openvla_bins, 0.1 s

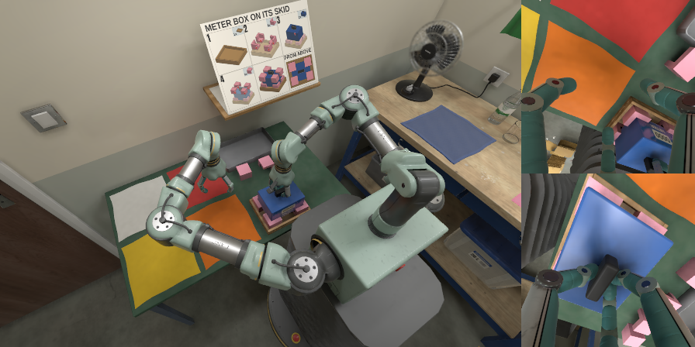R 80 69 1004, 0 60 80, -48 -71 52, 9, tips 0 -22 145, 3 6 146, -6 6 142. L -169 44 976, 1 59 81, 1 -81 59, 89, tips 0 53 146, 46 -26 147, -45 -26 147. Base. Camera 993, 0 -59 -81

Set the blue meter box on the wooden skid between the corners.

128 130 129 128 128 128 44 128 128 128 128 128 128 128 128 128 128 128 128 128 128 128 161 128 128 128 128 128 128 128 128 128 128 128 128
